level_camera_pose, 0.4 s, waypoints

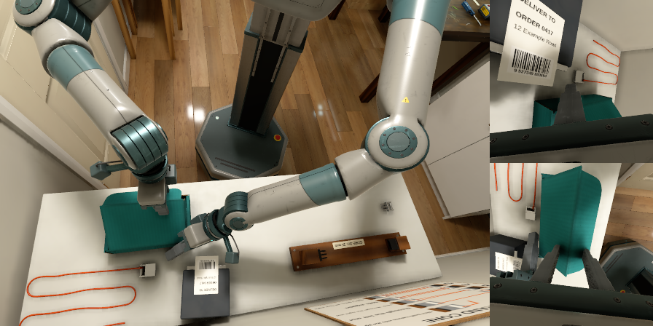R -112 639 167, 1 99 -11, -12 11 99, 49. L -90 735 42, -63 71 -33, -63 -71 -33, 0. Base. Camera 782, 14 90 40, 99 -15 0
R472660292501599489488511599049 L478684261437571467437429467000 B500500500

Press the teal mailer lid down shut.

R472667293505593465489536593046 L477684261
